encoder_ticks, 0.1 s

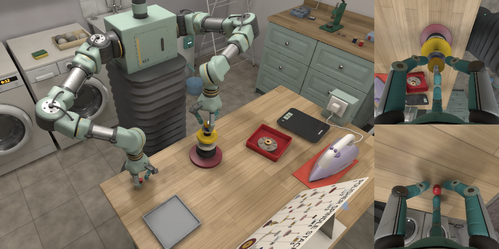R joints 79 55 -107 108 -128 80 -46, 436 -304 17, 0 0 -100, -17 -99 0, 33, tips 0 -25 147, 22 12 147, -21 12 146. L joints 105 12 -108 92 -101 90 -96, 493 5 206, 0 0 -100, -83 -56 1, 40, tips 0 28 146, 24 -15 146, -25 -12 146. Torso joints 474. Base. Camera 1085 -547 941, -59 44 -68, 60 80 0
2948,2674,834,3277,593,2963,1523,33,0,-25,147,22,12,147,-21,12,146,3247,2182,820,3093,896,3066,951,40,0,28,146,24,-15,146,-25,-12,146,474,0,0,2048

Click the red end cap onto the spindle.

2946,2674,834,3279,590,2961,1526,33,0,-25,147,22,12,147,-21,12,147,3275,2182,830,3087,915,3090,933,55,0,35,147,32,-18,146,-31,-17,147,474,0,0,2048
